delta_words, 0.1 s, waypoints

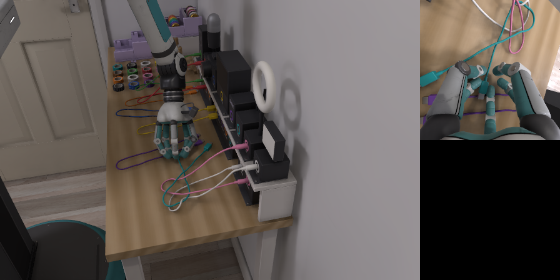R -112 656 813, 3 84 -54, -96 17 21, 33, tips 0 -24 146, 21 -7 145, 13 19 146, -14 22 146, -24 -9 146. Base. Camera 682, -1 60 80, 100 2 0

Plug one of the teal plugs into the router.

R up 16 ccw 5 open 11t500495500i507498501m504505500r497502501l496500501
